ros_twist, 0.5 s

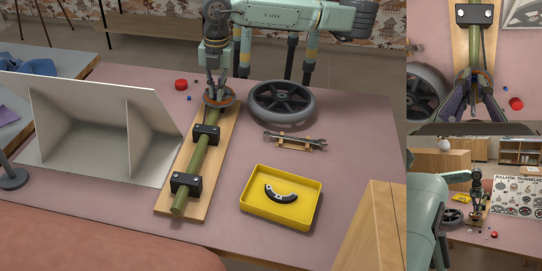R 587 -309 898, 0 0 -100, -32 -95 0, 10. Base. Camera 1403 -389 1459, -75 4 -66, 7 100 -3

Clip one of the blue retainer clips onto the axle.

twist: {linear: {x: 0.000, y: 0.000, z: 0.004}, angular: {x: 0.00, y: 0.00, z: 0.00}}
gripper: {position: 0.025}
cmd_vel: {linear: {x: 0.000, y: 0.000}, angular: {z: 0.000}}
